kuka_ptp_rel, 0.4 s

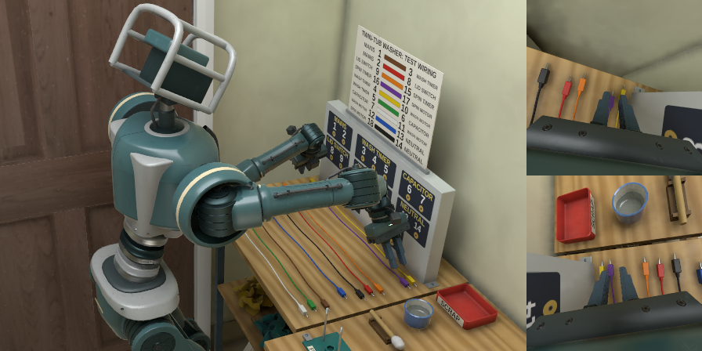R joints 97 19 -126 72 -98 78 -35, 574 -244 73, 13 -49 -86, -99 -4 -13, 20. L joints 44 -7 2 66 -35 -93 84, 622 287 77, 26 48 -84, 96 -8 26, 17. Torso joints 395. Base. Camera -505 -1315 1149, 45 74 -49, 87 -49 5

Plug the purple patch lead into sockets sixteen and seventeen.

R: PTP_REL {A1 -4.22, A2 -3.59, A3 0.09, A4 -7.00, A5 -0.46, A6 -1.94, A7 -1.86}
L: PTP_REL {A1 0.64, A2 -0.27, A3 0.02, A4 -5.64, A5 -0.18, A6 3.98, A7 3.06}
